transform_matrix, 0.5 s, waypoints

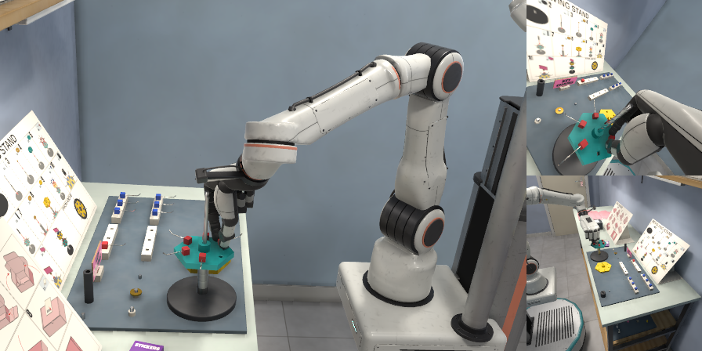R 503 124 151, 1 -3 -100, 35 -94 3, 0, tips 19 51 176, 23 80 178, 9 64 89, -14 61 80, -31 59 72. Base. Camera 543 1111 721, -11 -91 -40, -99 8 9
matrix: 0.938 0.347 0.005 0.503 0.347 -0.937 -0.034 0.124 -0.007 0.034 -0.999 0.151; gripper: 0.000; thumb: 0.019 0.051 0.176; index: 0.023 0.080 0.178; middle: 0.009 0.064 0.089; ring: -0.014 0.061 0.080; little: -0.031 0.059 0.072
base: 0.000 0.000 0.000

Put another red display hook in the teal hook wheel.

matrix: 0.729 0.684 0.021 0.512 0.684 -0.729 -0.023 0.112 0.000 0.031 -1.000 0.152; thumb: 0.021 0.060 0.173; index: 0.025 0.072 0.176; middle: 0.009 0.064 0.090; ring: -0.014 0.062 0.079; little: -0.030 0.059 0.073
